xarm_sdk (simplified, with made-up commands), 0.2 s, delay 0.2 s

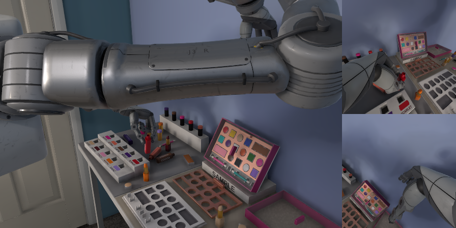R 643 -264 422, 0 0 -100, 100 0 0, 104, tips 9 -10 133, 25 112 135, 7 113 135, -11 113 131. L 520 53 116, -23 -55 -80, -92 40 -1, 4, tips 16 -36 134, 17 -66 135, 7 -48 71, -11 -45 62. Camera -79 -683 614, 64 66 -39, 71 -71 -3
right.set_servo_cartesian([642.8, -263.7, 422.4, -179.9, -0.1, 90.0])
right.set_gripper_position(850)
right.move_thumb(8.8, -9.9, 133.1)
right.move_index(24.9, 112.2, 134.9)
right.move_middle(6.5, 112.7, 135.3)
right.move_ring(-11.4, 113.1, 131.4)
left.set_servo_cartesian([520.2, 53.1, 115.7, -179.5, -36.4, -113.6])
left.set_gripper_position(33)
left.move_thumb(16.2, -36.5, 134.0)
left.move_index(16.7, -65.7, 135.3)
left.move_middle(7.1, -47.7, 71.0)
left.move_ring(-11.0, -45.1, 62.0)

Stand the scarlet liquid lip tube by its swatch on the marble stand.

right.set_servo_cartesian([642.7, -263.6, 422.5, -179.9, 0.0, 90.0])
left.set_servo_cartesian([499.5, 71.7, 111.3, -179.9, -57.4, -100.5])
left.set_gripper_position(0)
left.move_thumb(18.2, -57.4, 126.0)
left.move_index(20.1, -44.7, 127.4)
left.move_middle(7.1, -48.7, 68.1)
left.move_ring(-11.0, -45.6, 60.8)
